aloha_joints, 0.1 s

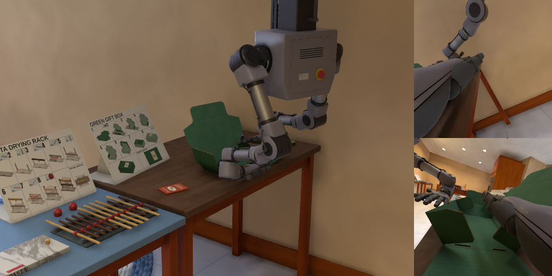R joints 15 9 67 82 -102 -77, 380 -126 841, -37 57 -73, 19 82 55, 30, tips 55 104 74, 30 143 97, 5 154 102, -20 145 98, -45 123 84. L joints -33 -5 107 68 -75 -91, 168 24 791, 0 -55 -83, -31 79 -52, 29, tips 56 -104 74, 30 -143 97, 5 -154 102, -20 -145 97, -44 -121 87. Torso joints 551. Base. Camera -1662 1582 1707, 79 -55 -28, -57 -82 0
[-0.575, -0.084, 1.863, 1.190, -1.314, -1.597, 0.31, 0.056, -0.104, 0.074, 0.030, -0.143, 0.097, 0.005, -0.154, 0.102, -0.020, -0.145, 0.097, -0.044, -0.121, 0.087, 0.255, 0.165, 1.168, 1.435, -1.777, -1.341, 0.31, 0.055, 0.104, 0.074, 0.030, 0.143, 0.097, 0.005, 0.154, 0.102, -0.020, 0.145, 0.098, -0.045, 0.123, 0.084, 0.551, 0.000, 0.000, 0.000]

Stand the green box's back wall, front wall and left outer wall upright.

[-0.576, -0.083, 1.865, 1.190, -1.313, -1.597, 0.31, 0.056, -0.104, 0.074, 0.031, -0.143, 0.097, 0.005, -0.154, 0.101, -0.020, -0.145, 0.097, -0.044, -0.123, 0.083, 0.235, 0.167, 1.152, 1.431, -1.774, -1.365, 0.31, 0.056, 0.104, 0.074, 0.030, 0.143, 0.097, 0.005, 0.154, 0.102, -0.020, 0.145, 0.098, -0.044, 0.123, 0.085, 0.551, 0.000, 0.000, 0.000]
